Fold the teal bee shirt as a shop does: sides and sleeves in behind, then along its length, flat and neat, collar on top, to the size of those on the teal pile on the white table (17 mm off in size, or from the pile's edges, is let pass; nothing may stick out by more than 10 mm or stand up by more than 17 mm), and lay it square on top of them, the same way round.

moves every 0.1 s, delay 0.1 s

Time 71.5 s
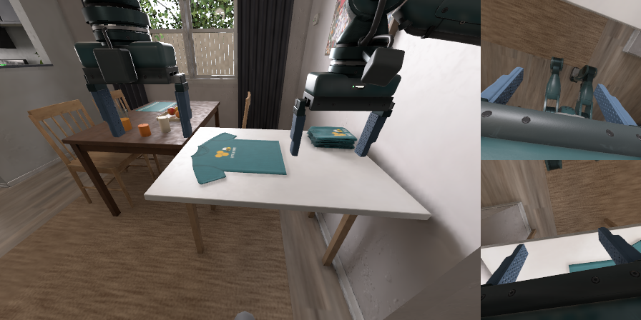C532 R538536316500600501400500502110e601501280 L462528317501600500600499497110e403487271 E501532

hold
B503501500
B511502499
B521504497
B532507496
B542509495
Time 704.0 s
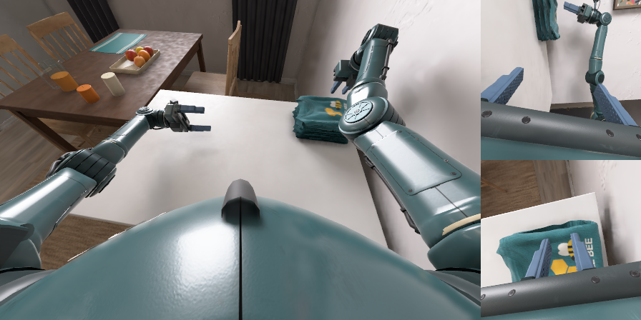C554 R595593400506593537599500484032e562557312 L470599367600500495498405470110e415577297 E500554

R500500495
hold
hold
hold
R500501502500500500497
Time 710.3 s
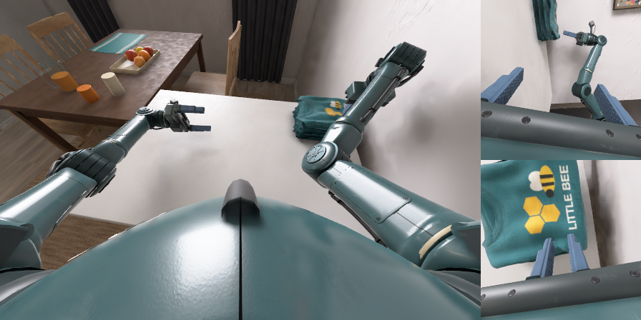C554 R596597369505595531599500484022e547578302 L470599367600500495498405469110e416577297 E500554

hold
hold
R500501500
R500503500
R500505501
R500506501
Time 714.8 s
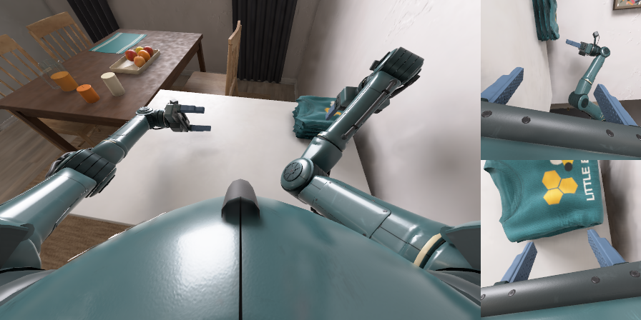C554 R584593360505593537599500484080e535582296 L470599367600500495498405470110e415577297 E500554

R498502499
R496504498501500499494
R495505497
R495506497501500500494e497507493
R495506497501500500500e500509492
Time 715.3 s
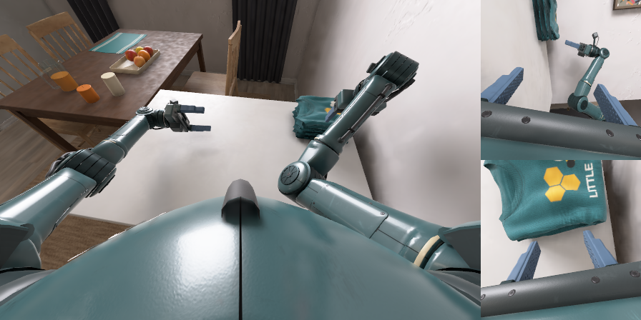C554 R582595359506592538599500484064e533584293 L470599367600500495498405470110e415577297 E500554

R495507497501500500494e501510491
R495507498502500500500e500509491
R496508499501500500494e498507492
R495507500501500500500e497504494
R495508500501500500494e498505493
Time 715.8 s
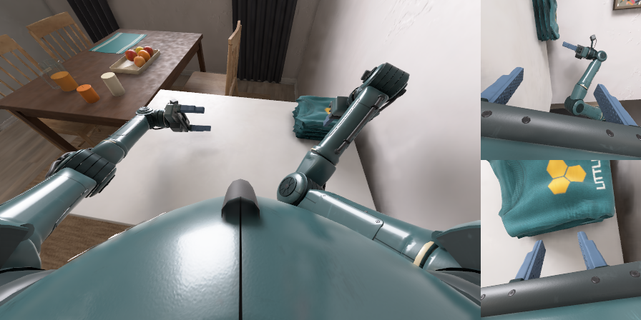C554 R580599358506591540599500484050e533589289 L470599367600500495498405470110e415577297 E500554

R496508500e501507493
R497508500500500500494e503508493
R497508500501500500500e503508493
R498509500501500500494e501507493
R499509500
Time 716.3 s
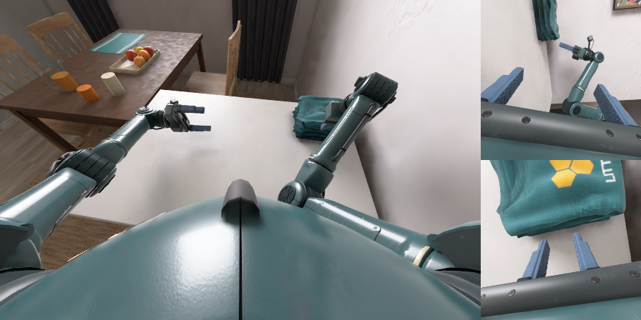C554 R578603358507591541599500484038e533592285 L470599367600500495498405469110e415577297 E500554

R500509500501500500494
R500509501
R500508501
R500508501
R500506501501500500500e503504496
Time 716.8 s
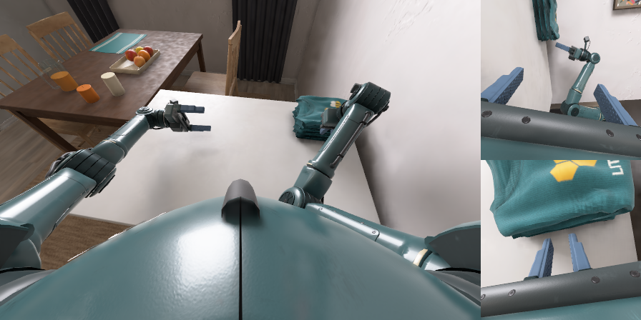C554 R578608359507590543599500484026e533594283 L470599367600500495498405470110e415577297 E500554

R500504501e505505496
Re504503498
hold
hold
R500501501
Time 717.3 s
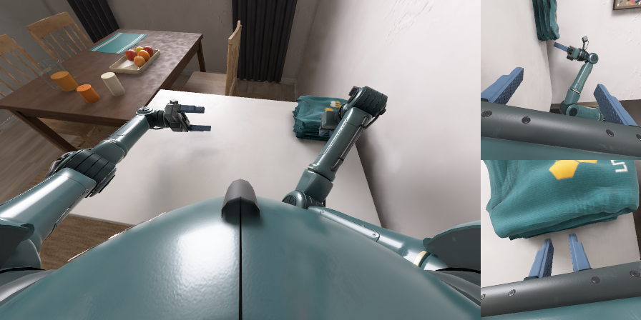C554 R578609359507590544599500484026e534595282 L470599367600500495498405470110e415577297 E500554

hold
R500500503
R501499504
R501499504
R501499504
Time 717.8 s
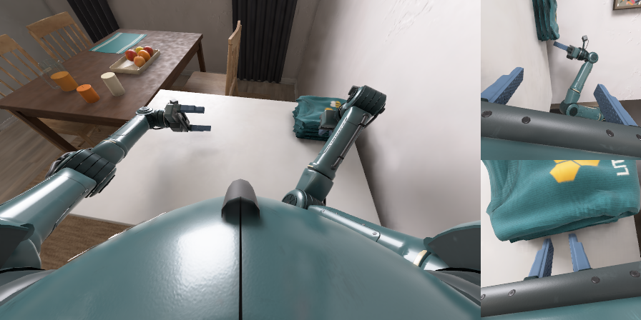C554 R578609360507590543599500484026e535595282 L470599367600500495498405470110e415577297 E500554

R501500505
R501500505
R501500504
R500500504500500500497
R500500503
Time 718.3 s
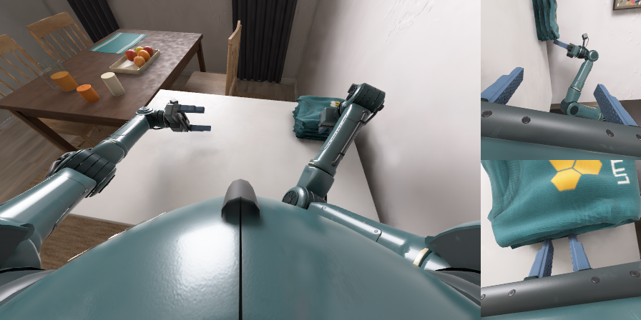C554 R578609363507590543599500484026e536594284 L470599367600500495498405469110e415577297 E500554

R501499502
hold
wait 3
R499500500500500500503
R499500500500500500503
R500500500500500500503
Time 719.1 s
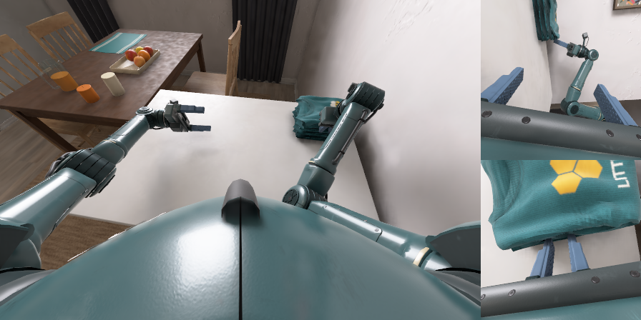C554 R578609363507590543599500484023e536594285 L470599367600500495498405470110e415577297 E500554

R500500500500500500497
R500500499
R500500497
R499500494
R498500491
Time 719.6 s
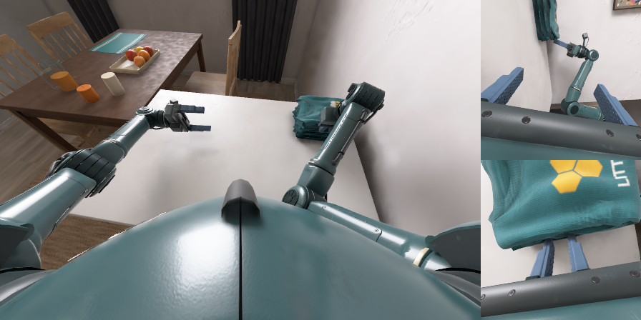C554 R578609363507590543599500484023e536594284 L470599367600500495498405470110e415577297 E500554

R498499490500500500510
R499495492499500500500
R499490495499500500517
R499487497499500500500
R500486498498500500510
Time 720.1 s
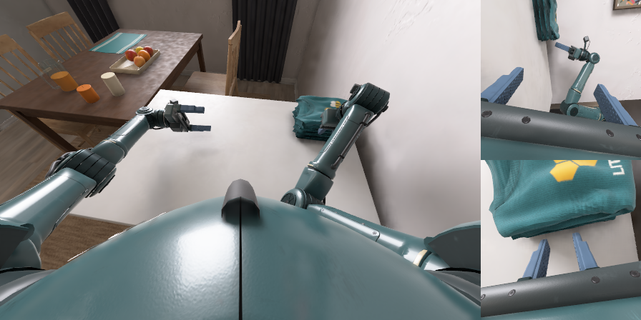C554 R577606359507590543599500484042e534594283 L470599367600500495498405470110e415577297 E500554

R503486500498500500500
R504487502498500500510
R505488502
R507488502499500500510e510495509
R508489502
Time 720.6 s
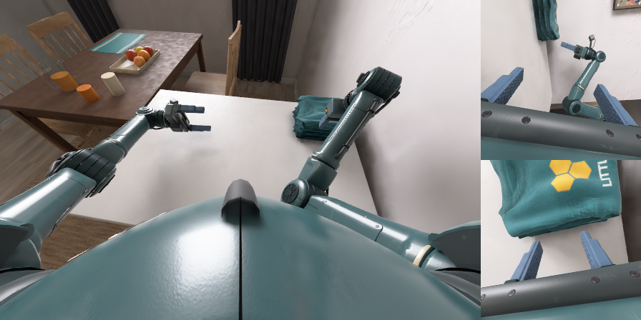C554 R579599359507591540599500484065e537591289 L470599367600500495498405470110e415577297 E500554

R508489503499500501508 L500500500
R508491502498500501500
R507492502498500500503
R506495502
R504497501
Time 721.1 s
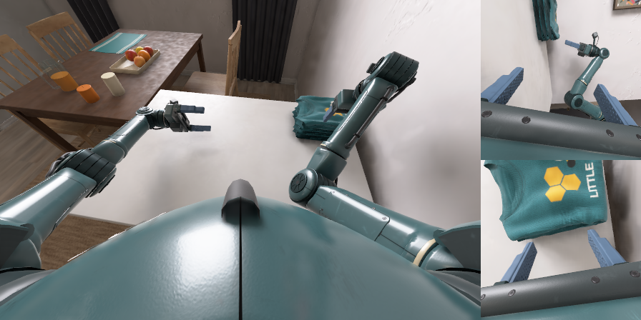C554 R583593360506593537599500484080e542587293 L470599367600500495498405470110e415577297 E500554

R502499500
hold
hold
R500494504500500500505
R501486508500500500517
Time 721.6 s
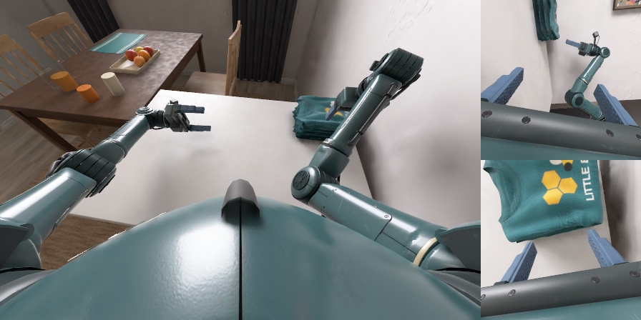C554 R584593360506593537599500484080e542587293 L470599367600500495498405469110e415577297 E500554

R502478512501500500500
R503472516502500500517
R504468520
R504465523502500499500e504469521
R504465524e501464521
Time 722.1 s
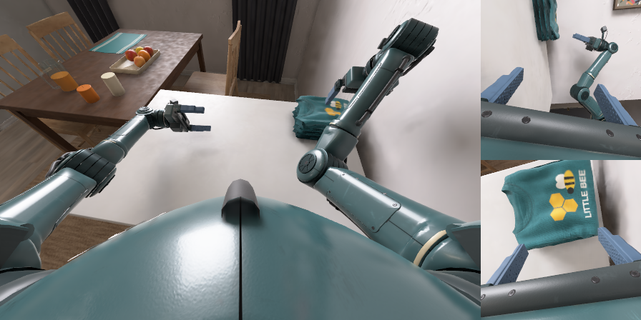C554 R586579369506592539599500484109e545574304 L470599367600500495498405469110e415577297 E500554

R504466525500500500500e501459520
R505468526e504458518
R505468527e506457516
R504471526500501500500e511460513
R504474525e511462509
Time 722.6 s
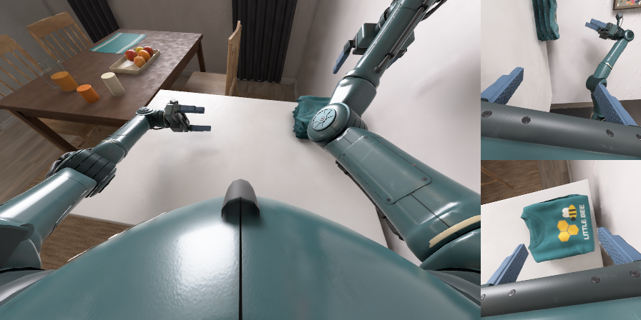C554 R588560383506592539599500485109e549551313 L470599367600500495498405469110e415577297 E500554

R504481519500500500500e509468506
R502486514e507477503
R501493507e503489501
R501498502
hold
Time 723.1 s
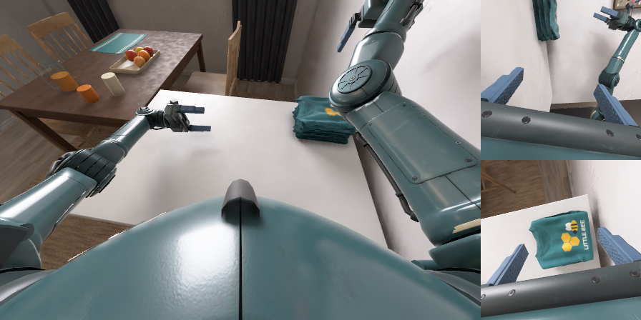C554 R589553391506592539599500484109e552541315 L470599367600500495498405469110e416577297 E500554

hold
hold
hold
hold
hold
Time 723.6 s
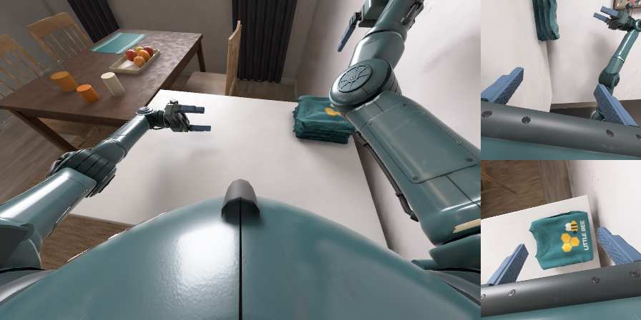C554 R589553391506592539599500484109e552541315 L470599367600500495498405469110e415577297 E500554

hold
hold
hold
hold
hold
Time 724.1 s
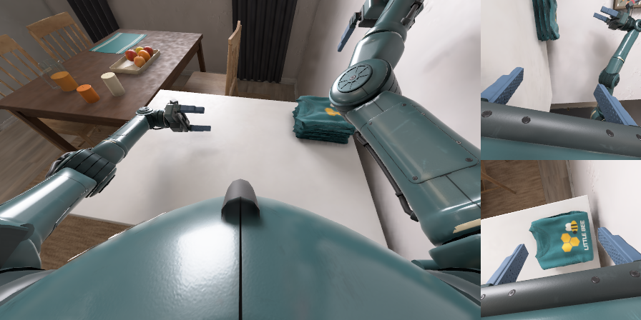C554 R589553391506592539599500484109e552541315 L470599367600500495498405470110e415577297 E500554

done
